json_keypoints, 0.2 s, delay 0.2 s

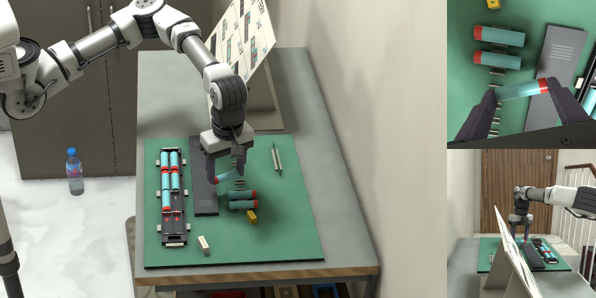R 615 -331 70, 1 2 -100, -100 -2 -1, 64. Camera 55 -1405 1115, 36 69 -63, 90 -44 2
{"arm": {"points": [614.3, -334.3, 190.1, 657.4, -330.6, 70.6, 573.3, -332.2, 69.8]}}

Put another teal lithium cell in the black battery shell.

{"arm": {"points": [536.5, -335.8, 191.1, 567.1, -302.0, 73.5, 511.5, -355.1, 69.1]}}
